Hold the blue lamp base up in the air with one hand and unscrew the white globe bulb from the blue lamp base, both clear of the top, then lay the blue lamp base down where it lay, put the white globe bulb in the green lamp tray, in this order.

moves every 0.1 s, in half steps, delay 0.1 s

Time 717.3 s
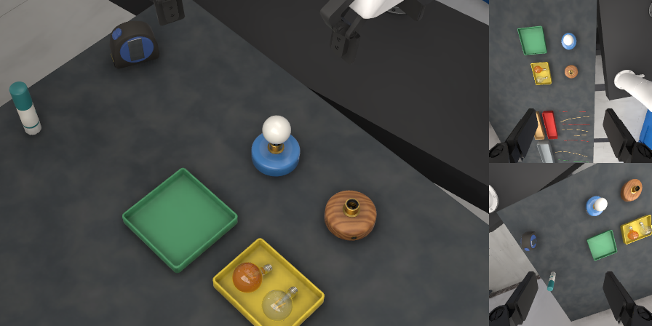C556 R470674429507600497537494407089e468616538 L530653394495600501577503564089e631619421

hold
R506510497500504497500 L499504496501494499500
R516524493499512493500 L496510490503486497500
R527544491496522484500 L493520481506474497500
R537558487495530474500 L491526476507462496463
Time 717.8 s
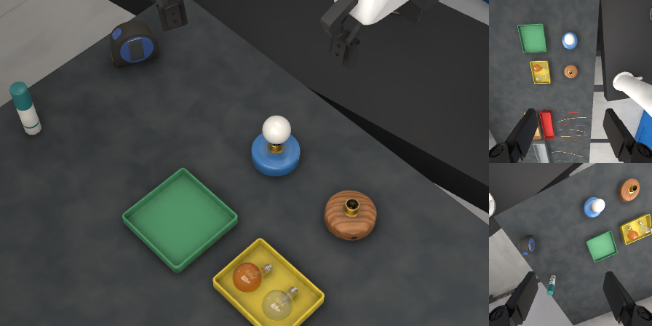C556 R472677428510599496532493406089e468616538 L530654392496600502573502568089e630619421

R540564484494534467500 L491530470509454495500
R540564484494534465500 L489534469509454492500
R538560485494532462500 L491532467509454492500
R538556485494528459500 L488532470509454492500
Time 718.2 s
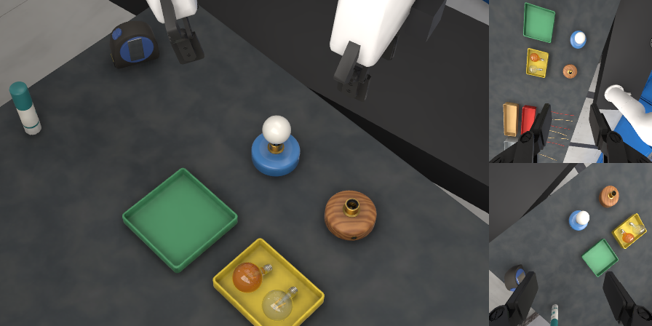C556 R480689425529595489508486401089e468616538 L528660387499600507549495587052e625617423

R536556485495528457500 L488532470509454492500
R537554487497526456500 L489532469507452490500
R534554487497526456500 L491532470506452489500
R534550487498524455500 L489532472506454489500
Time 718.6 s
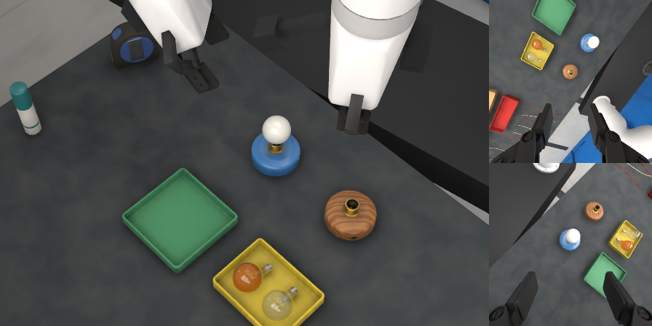C556 R487700422552583480486485402089e467615536 L526667381503599512518487598052e617616423

R533550488498522455500 L491532470506454489500
R534548487499520453500 L489532466506454489500
R528546489502518456500 L489530472504458487500
R524538488501514460500 L491526476503464489500
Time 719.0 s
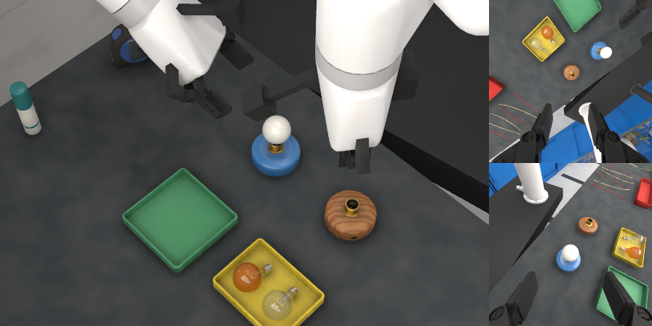C556 R494709420571565471468492405089e467615528 L524673375506598518486483598052e609615423

R520528492501510469500 L495520480503472492500
R514520495500508477500 L496514487502480493500
R507510496499504487500 L497508491501488496500
R501506499500502494500
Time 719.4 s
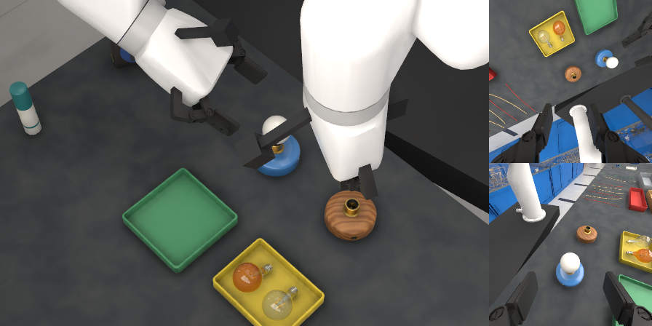C556 R498715418579551467461500408089e469615518 L522676371509597521467483593052e602615422

L501502499500498500500
R500500500 L500498500
hold
hold
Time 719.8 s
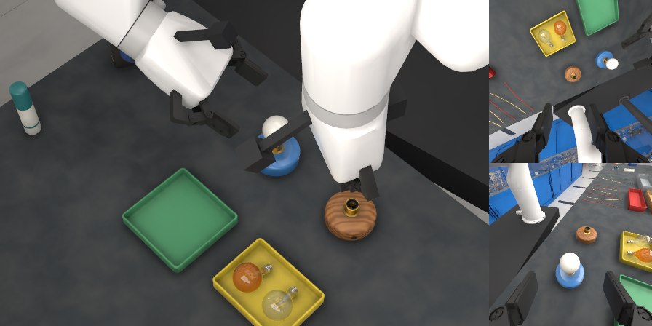C556 R498715418580550466461500408089e470615516 L522677371508597521466483592052e601615422

hold
hold
R506510497499500499500
R511524495499502496500
R521542493496502493500
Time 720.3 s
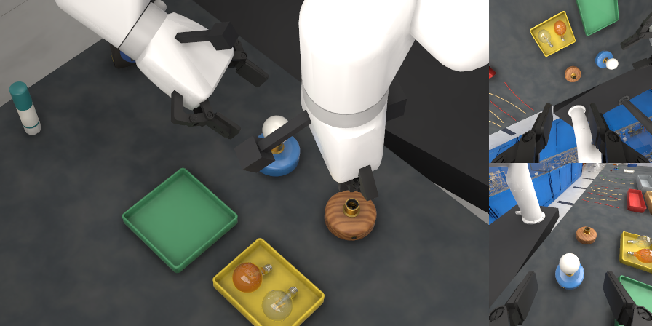C556 R498716418580549466461500408089e470615516 L522677371509597521466483592052e601615422

R526552489495502491500
R530560488496502490500
R530558488496502490500
R524552491495502491500
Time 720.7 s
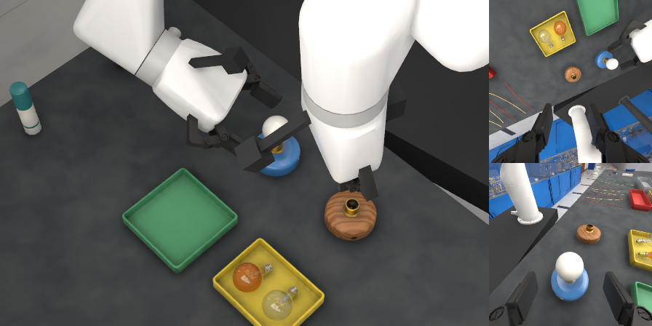C556 R504727416583543464460500408089e474618504 L522677371509597521466483592052e601615422

R520544492496502493500
R516532493497502494500
R513522496
hold
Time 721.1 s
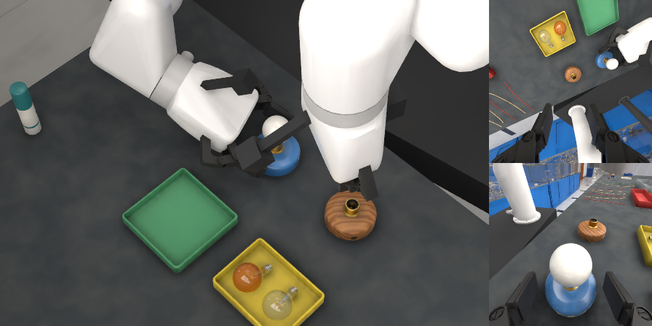C556 R507734414584539462459500409089e477622493 L522677371509597521466483592052e601615422

R503506500
hold
R500500500500500500469
hold
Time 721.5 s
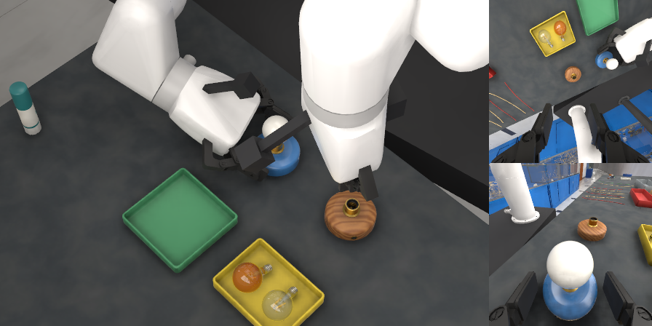C556 R508736414584538462459500409089e478623492 L522677371509597521466483592052e601615422

hold
hold
hold
hold
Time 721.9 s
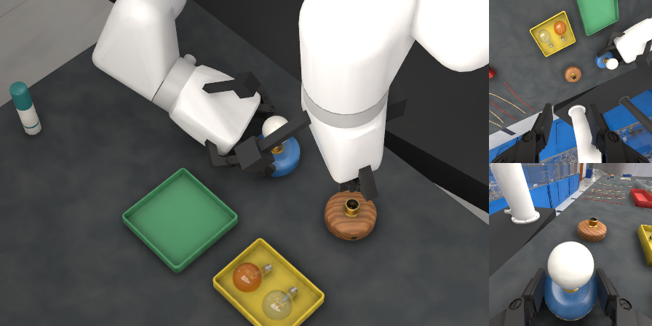C556 R508735414584538462459500409069e478623492 L522677371509597521466483592052e601615422

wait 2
R500482500 L499504501500492497500
R501462499500502500500 L499506504500484494500
R509436486500510500500 L497510506500474489500
R519428473501518501500 L497510506502468487500
R531426457501526501500 L497514506502462484500
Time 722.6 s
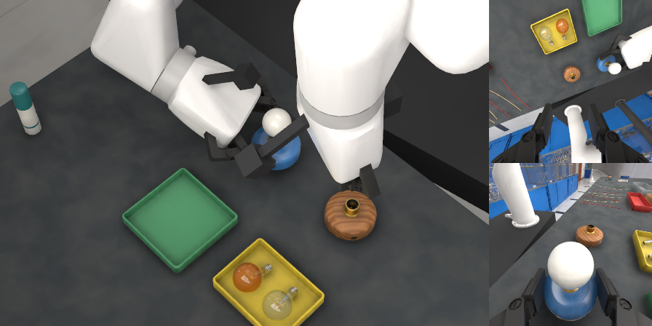C556 R508729413583538460456500410069e477620498 L522678372510597522457484589052e600615422

R534434445500534503500 L497514506502460484500
R536442443500538503500 L497514506502462484500
R539446443499540501500 L497514506502462484500
R539454443500540500500 L497512506502462484500
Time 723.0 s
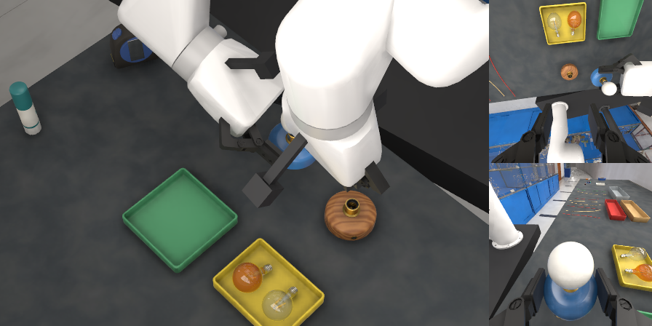C556 R514716404573539444439500421069e476617509 L521680373514595526434489574052e596616421

R538462444499538499500 L497512506502462484500
R535470450499534499500 L497512506502466487500
R529478458499530499500 L497510506502472490500
R522484468500522500500 L499508504500480492500
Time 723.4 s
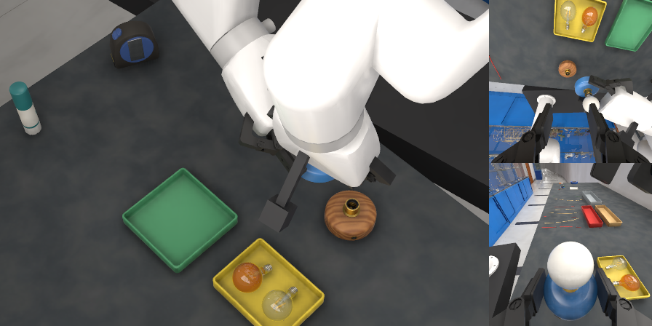C556 R521708393557538427421500438069e479617510 L521683374516594531416497554052e592616420

R515488478500516500500 L500506503500486494500
R507494487 L499502501500492497500
hold
L500500500
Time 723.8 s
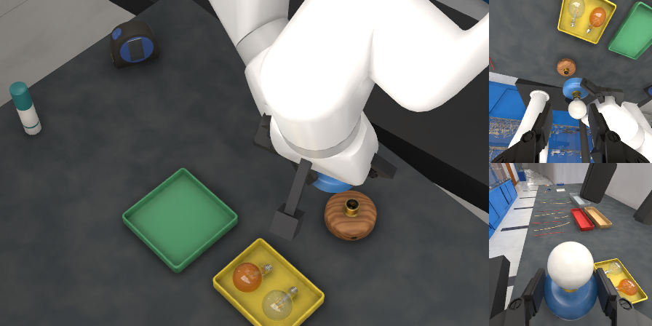C556 R524706389548538421415500448069e481617508 L521684375517593533411500545052e591617420

hold
hold
hold
hold
L501506507
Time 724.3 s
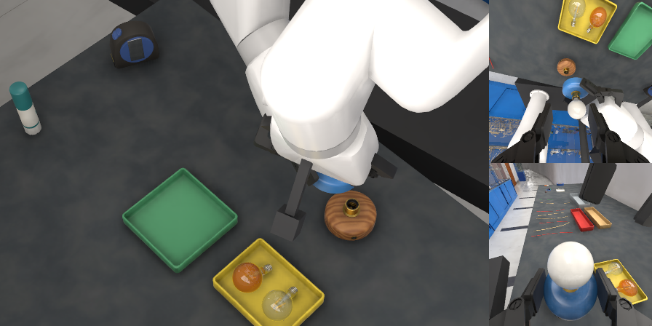C556 R525706388548538421415500448069e481617508 L521684375517593533411500545052e591617420

L503512517
L505520528500502500500
L505524534
L508528537500502500500
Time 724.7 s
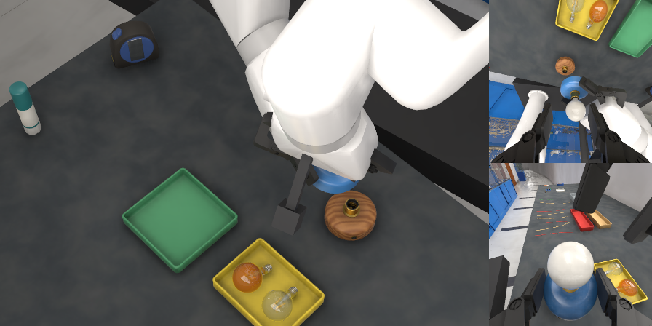C556 R525706388548538421415500448069e481617508 L521686377517593533411500545052e594616420

L508526537500502500496
L508524534
L508522528
L505516520
